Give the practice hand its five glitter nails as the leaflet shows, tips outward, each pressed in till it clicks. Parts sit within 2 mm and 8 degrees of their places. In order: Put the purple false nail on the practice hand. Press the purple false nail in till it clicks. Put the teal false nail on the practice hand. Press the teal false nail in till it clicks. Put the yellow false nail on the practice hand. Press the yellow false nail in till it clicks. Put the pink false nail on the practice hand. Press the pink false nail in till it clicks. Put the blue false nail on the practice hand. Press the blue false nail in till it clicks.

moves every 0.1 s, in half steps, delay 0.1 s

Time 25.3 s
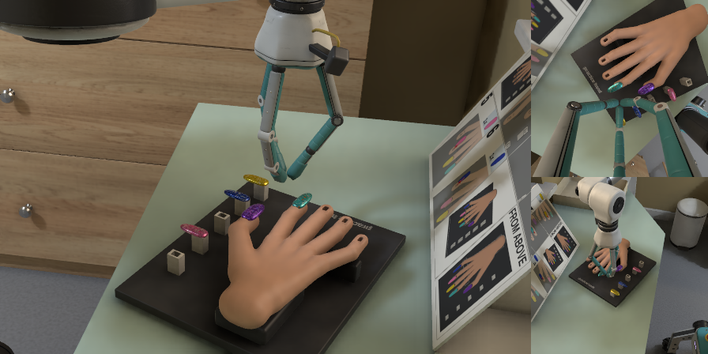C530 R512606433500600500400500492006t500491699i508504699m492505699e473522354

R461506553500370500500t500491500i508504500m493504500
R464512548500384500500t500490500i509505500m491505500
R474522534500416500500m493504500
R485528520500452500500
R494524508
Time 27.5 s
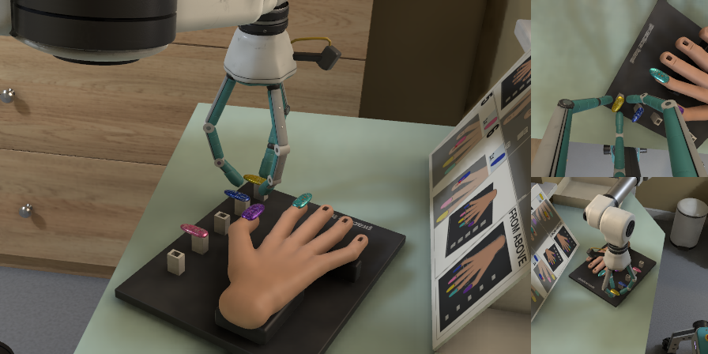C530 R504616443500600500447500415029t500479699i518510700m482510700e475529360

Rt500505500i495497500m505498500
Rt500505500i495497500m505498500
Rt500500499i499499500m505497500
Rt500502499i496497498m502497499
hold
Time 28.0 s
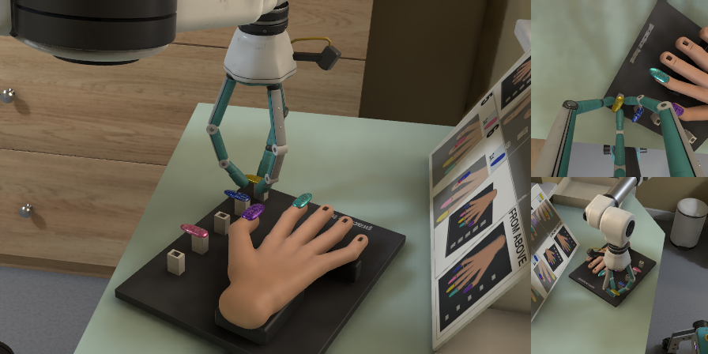C530 R504616443500600500447500415018t500484700i513508700m488508700e475529360

Ri498498499m499499499
Rm500499499
hold
hold
R498492501
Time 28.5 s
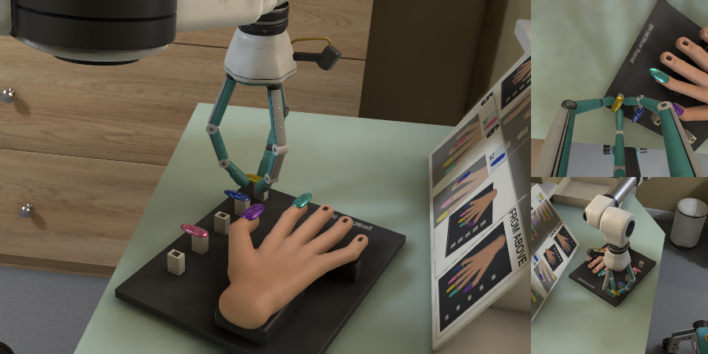C530 R504616443500600500447500415018t500483700i512508700m488507699e475529360

R498482501
R498462501500502500500
R502446499500510500500
R519444485500544500500e495468488
R537450469500582500500
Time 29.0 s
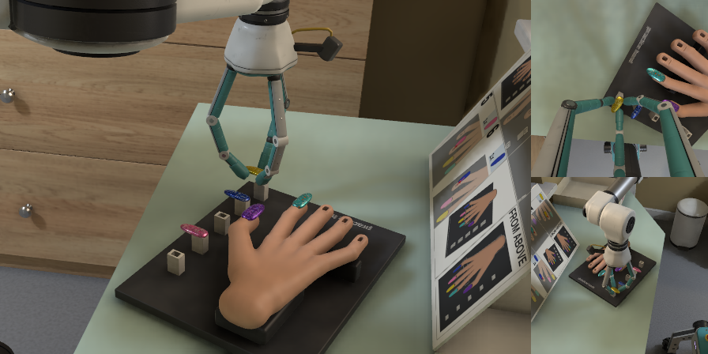C530 R505612443500600500446500416018t500483700i512508700m488507699e475527360

R554468453500618500500
R562482446500634500500
R565492444500642500500
R566498445500642500500
R562500446499638498500
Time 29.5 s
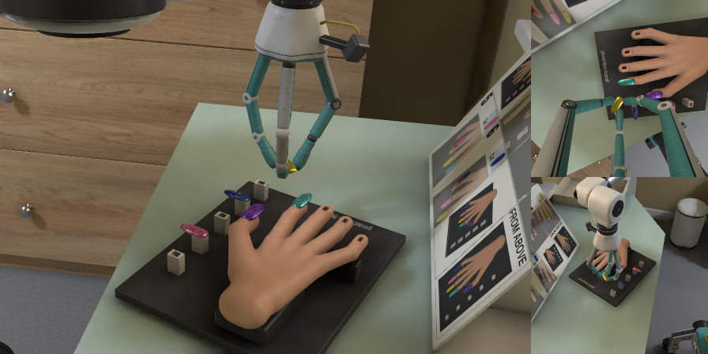C530 R514606435500600500404500472018t500483700i512508700m488507699e473523356

R556504451499624498500
R540510464499594498500
R526516478499560498500
R511514491499530498500
R503508497
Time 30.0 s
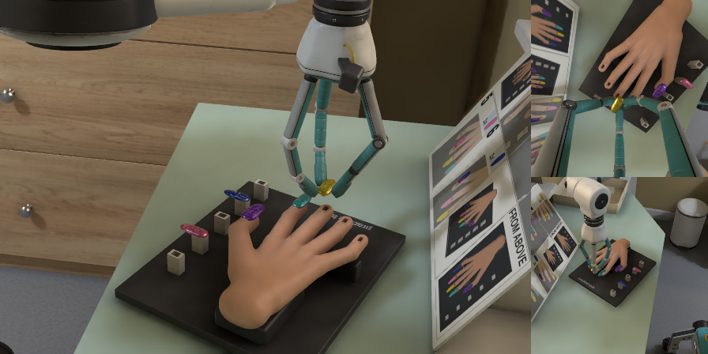C530 R525607425500600500412500547018t500483700i512508700m488507699e473524354

R498502501500504500500
hold
R498498501
hold
R498500501
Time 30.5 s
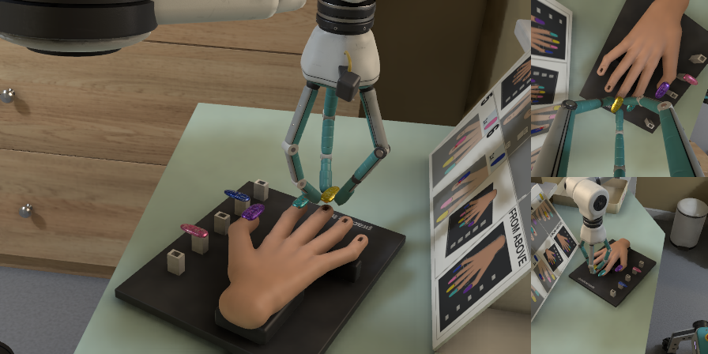C530 R525609425500600500415500552018t500483700i512508700m488507699e473525354

R496502501
R496506501
R496508501
R497508503
R498508501
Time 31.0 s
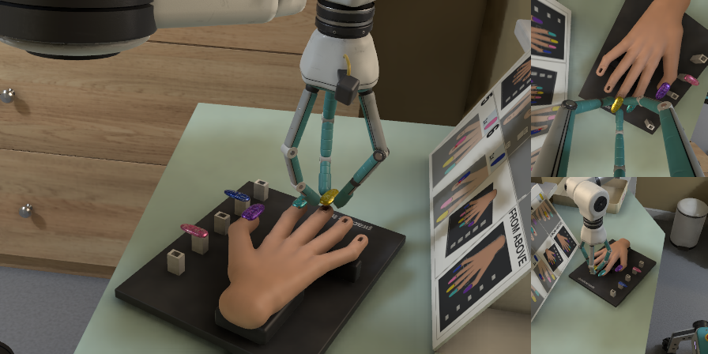C530 R525610425500600500415500552018t500483700i512508700m488507699e473525354

R498506501
R498506501
R497504503
hold
hold
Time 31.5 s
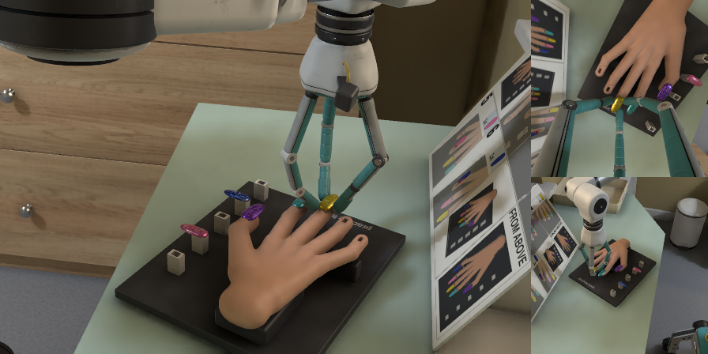C530 R525611425500600500415500552018t500483700i512508700m488507699e473526354

hold
Ri500498499
Rt500501500i500499500m500499500
Rt500499500i501500500m499500500
Rt500498500i501501500m499501500
Rt500498500i502501500m498501500
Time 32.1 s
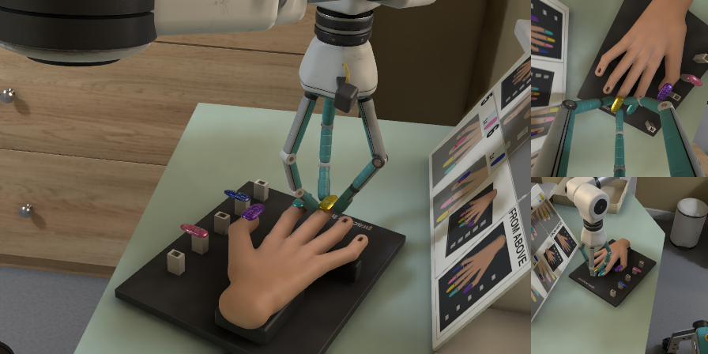C530 R525612425500600500415500552019t500482700i513508700m487507699e473526354

Rm498501500
R498496501i503501500m498501500
R498488501t500501500
R498480501t500504500i497498500m502499500
R499476498t500506500m504498500
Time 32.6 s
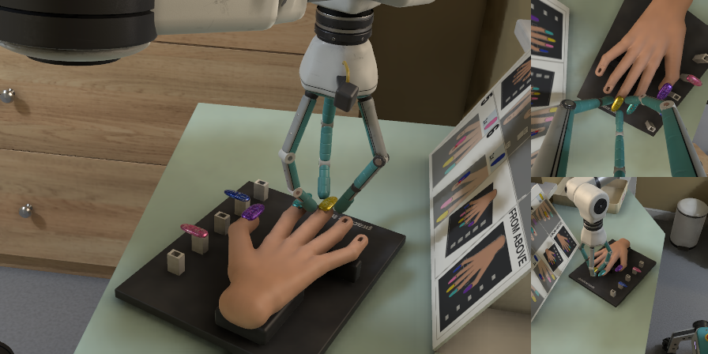C530 R525611425500600500415500552024t500481700i516509700m485509699e473526354

R498478494t500506500i496497500e498486494
R498484491t500506500i495497500m504498500
R500490490t500506500m504498500
Rt500506500i495497500m504498500
R497500497t500506500i495497500m504498500
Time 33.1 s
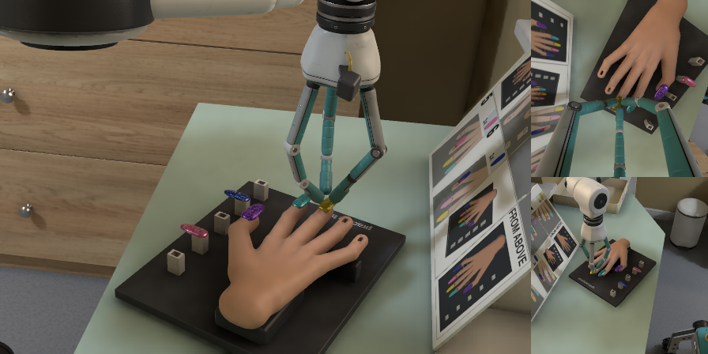C530 R525608423500600500415500552007t500491700i509505700m491506699e472523353

R497504500t500505500i495497500m504497500
R498506501i495497500
R498508501m504497500
R498510501t500505498i495497498m503498499
R497512503i495497497m504498498
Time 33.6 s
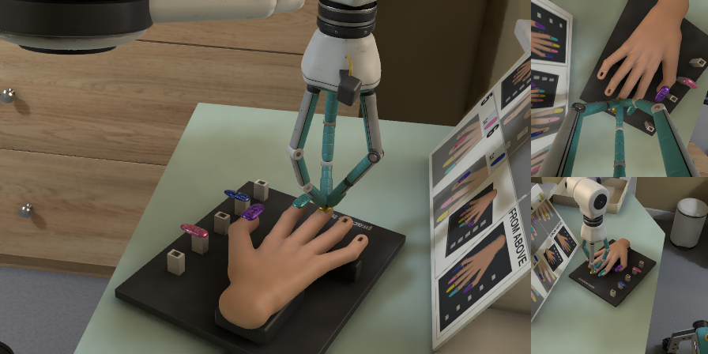C530 R525609423500600500415500552000t500495701i505503701m494504700e472524352

R498516501m504498498
R498516501
R498518501
R498518501
hold
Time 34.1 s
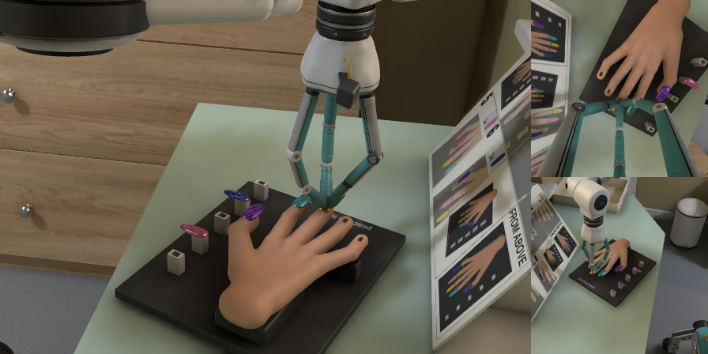C530 R525609423500600500415500552000t500495700i506503699m494503699e472524353

hold
R498500501
R496486501500498500500
R482476497500482500500
R464470494500462500500
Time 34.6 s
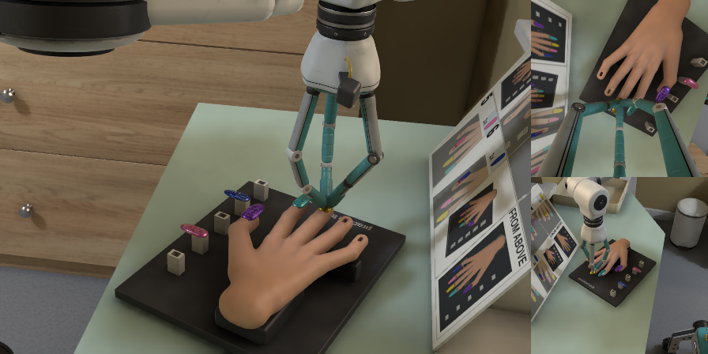C530 R525609423500600500414500552000t500496700i505504700m494504699e472524353

R435472487500428500500t500502499i497498499m502498499
R411484480500400500500t500499500i499499500m500499500
R393492474500378500500t500492500i506503500m494502500
R385496473500370500500t500497500i501500500m499500500
R382498473498366501500t500493500i505503500m495503500e464496434
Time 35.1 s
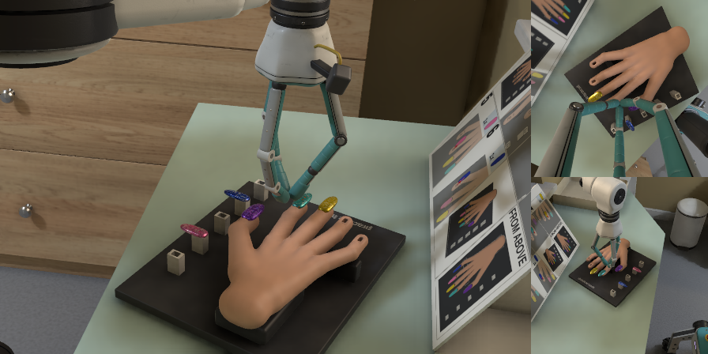C530 R511606420501600500400501497006t500491700i508505700m492505699e468522344

R382500473498366501500t500498500i502501500m499501500
R390504474498372501500t500493500i507504500m494504500
R401512478498388501500t500491500i509505500m492505500
R430522485498422501500
R461530493498456501500
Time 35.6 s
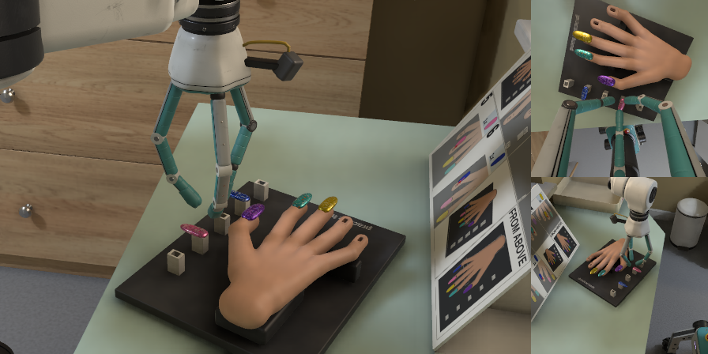C530 R490607415501600500437501422025t500481700i516510700m484509699e461522332

R484524500
R494514502
hold
hold
hold
R498506501
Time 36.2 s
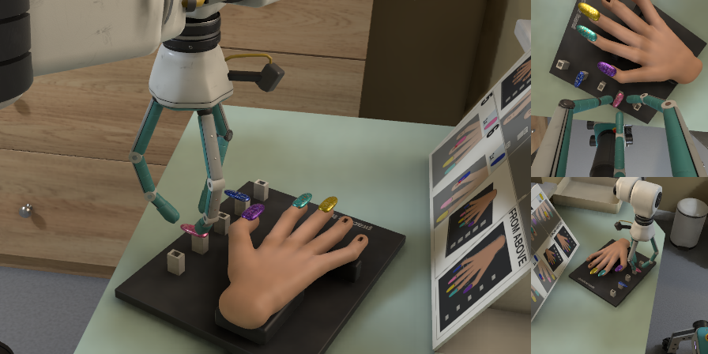C530 R486611414500600500447500415030t500479700i519511700m482511700e460524330

R498514501
R497522500
R498524501
R498522501
R498516501
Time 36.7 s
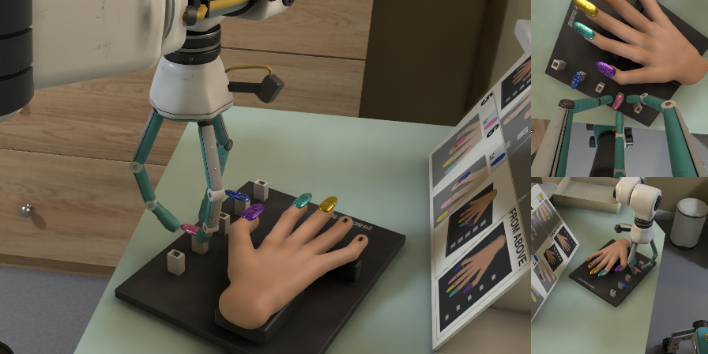C530 R486614414500600500447500415030t500479700i519511700m482511700e460526330

R498510501
hold
hold
Rt500504500i497498500m502498500
Rt500506500i495497500m504497500
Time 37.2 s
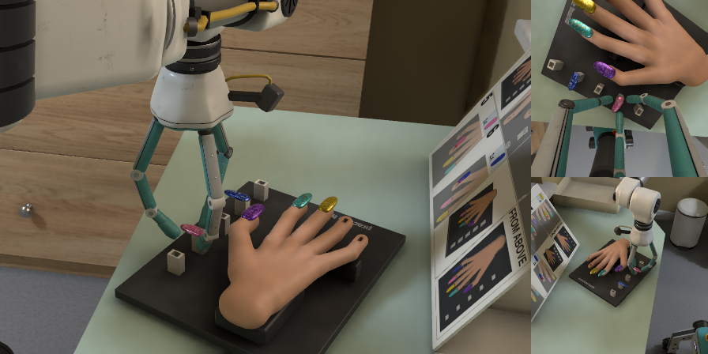C530 R486616414500600500447500415030t500479700i519511700m482511700e461527331

Rt500506500i495497500
Rt500506500i495497500m505498500
Rt500506500i495497500m505498500
Rt500501499i499499499m505497500
Rt500504498i496497498m502498499
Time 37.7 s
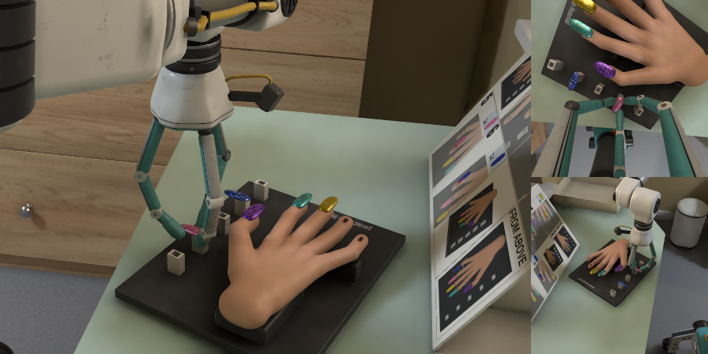C530 R487616414500600500447500415017t500486701i513508701m487508700e461527331

hold
Ri497497499m500498499
Ri498497499
hold
hold
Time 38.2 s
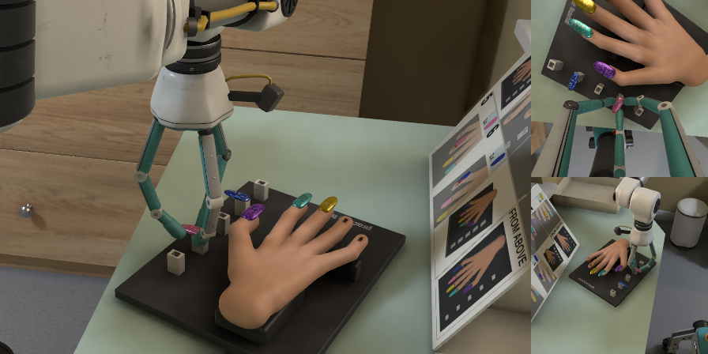C530 R487616414500600500447500415016t500486700i512508700m487508700e461527331

R497492503
R498482501
R498462501500502500500e495478494
R507444502500508500500
R538442508500542500500
R577452512500580500500
